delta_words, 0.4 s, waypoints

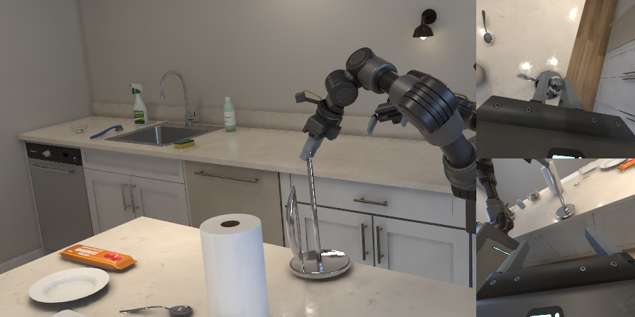R 445 458 2096, -45 37 -81, -80 23 55, 110. L 147 424 1686, -42 85 31, 59 -1 81, 26. Camera 1670, -2 24 97, 100 9 0

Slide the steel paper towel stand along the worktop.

R right 0 L right 4 down 4 near 2 tipaway 0 close 26
